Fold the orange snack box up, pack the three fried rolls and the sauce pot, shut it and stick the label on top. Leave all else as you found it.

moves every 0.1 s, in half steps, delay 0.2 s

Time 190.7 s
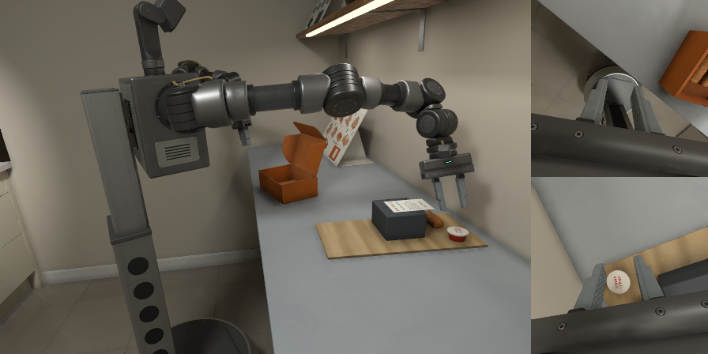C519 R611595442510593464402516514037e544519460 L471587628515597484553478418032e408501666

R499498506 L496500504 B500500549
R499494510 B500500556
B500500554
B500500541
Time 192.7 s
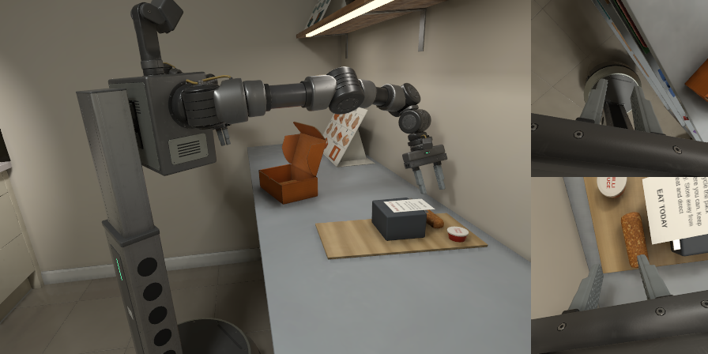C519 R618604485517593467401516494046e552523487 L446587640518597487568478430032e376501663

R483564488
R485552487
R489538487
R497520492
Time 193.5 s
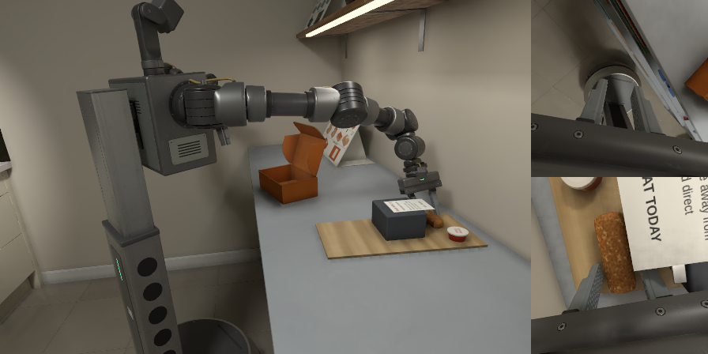C519 R615620482517593467401516494046e552531482 L446587640518597487568478430032e376501663

hold
hold
hold
hold
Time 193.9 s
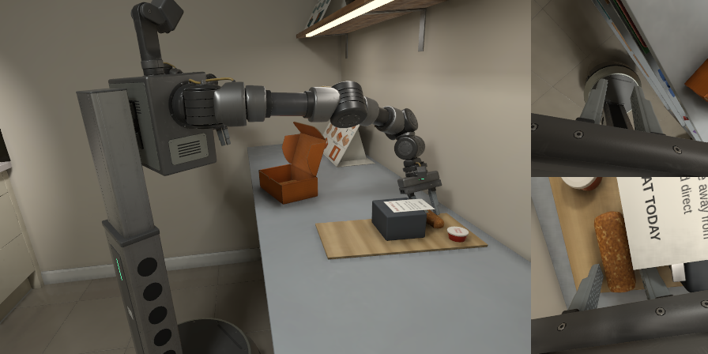C519 R615620482517593467401516494046e552531482 L446587640518598487568478430032e376501663

R498500500500500500497
hold
hold
R500498500500500500497
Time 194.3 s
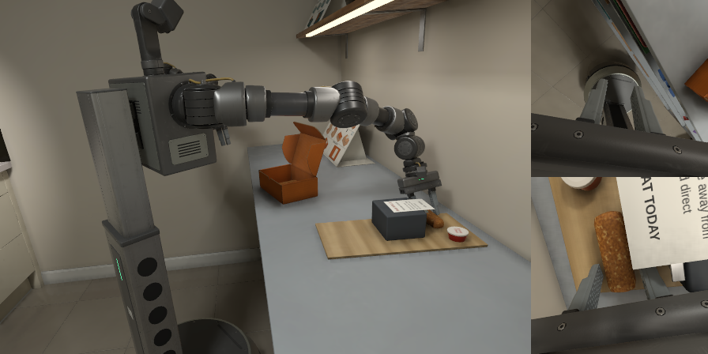C519 R615620482517593467401516494043e552531481 L446587640518597487568478430032e376501663

hold
R500500500500500500497
hold
R500500500500500500497
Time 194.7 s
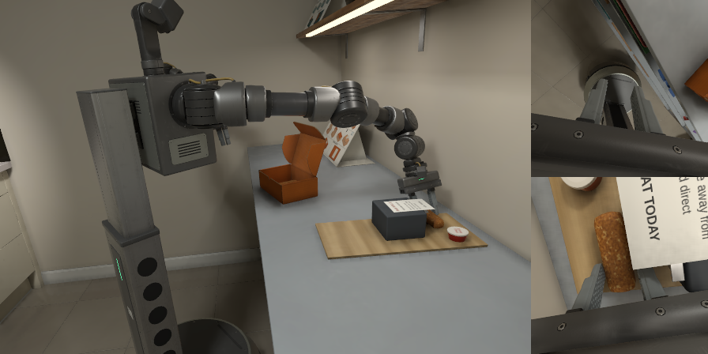C519 R615620482517593467401516494037e552531482 L446587640518597487568478430032e376501663

hold
hold
R500500500500500500497
hold
hold
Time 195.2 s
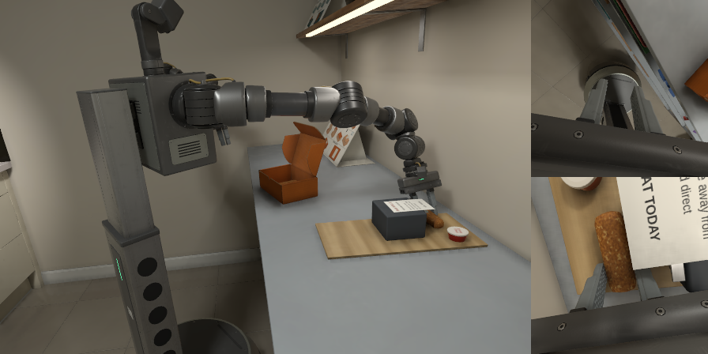C519 R615620482517593467401516494034e552531482 L446587640518597487568478430032e376501663

hold
R508478499500500500497
R518454500500500500496
R526422502500500500509
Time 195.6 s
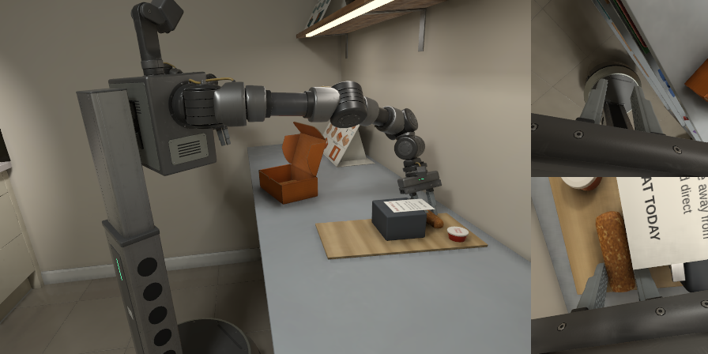C519 R615619482517593467401516494031e552530482 L446587640518598487568478430032e376501663

R524402502500500500497
R511390507500496500500
R491398509500490502500
R460430519499476506496
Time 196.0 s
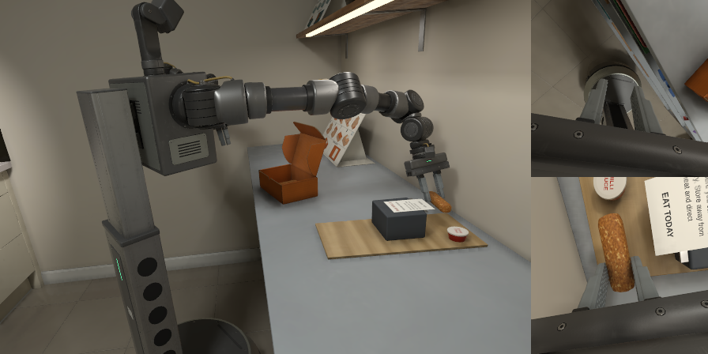C519 R620600483517593467401516493030e552521485 L446587640518598487568478430032e376501663

R435460533499464508509
R418484541499456510509e496448427
R405496550499452512500e493454445
R399506552499450514500e491458465
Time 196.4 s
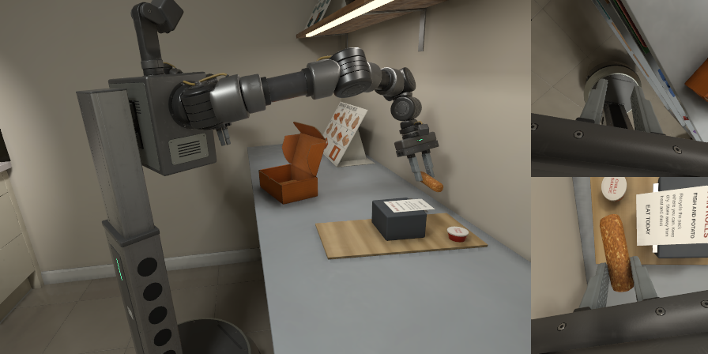C519 R608590488520594471405511471029e552507471 L446587639518598487568478430032e376501663

R395508553499446514500e492466477
R395510551499446514500e493478483
R395510551501448514500e497488492
R397510551501448514500e498490502
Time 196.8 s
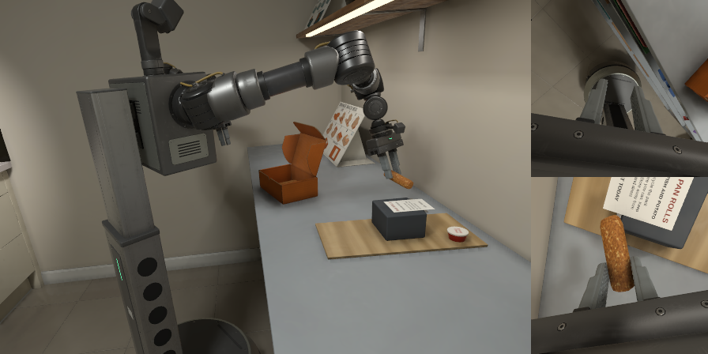C519 R587591499522595478422503438029e550500465 L446587640518597487568478430032e376501663

R397508553499446514500
R397508553499448514500
R395508553499448514500
R395508551499448514500
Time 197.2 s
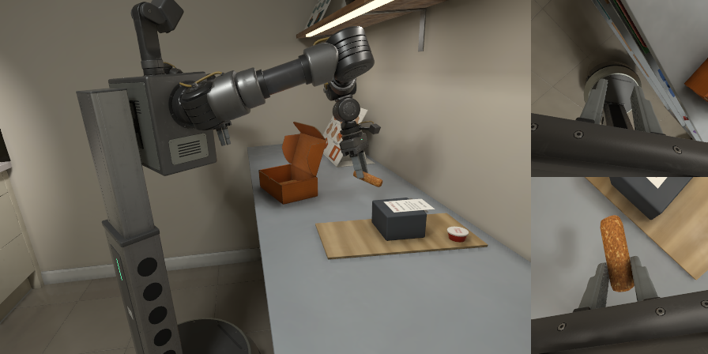C519 R567592510521597485450497413029e550498466 L446587640518598487568478430032e376501663

R393508551499446514500e498494546
R393510553499446514500e495490558
R395508553499448512500
R393508553499448512500
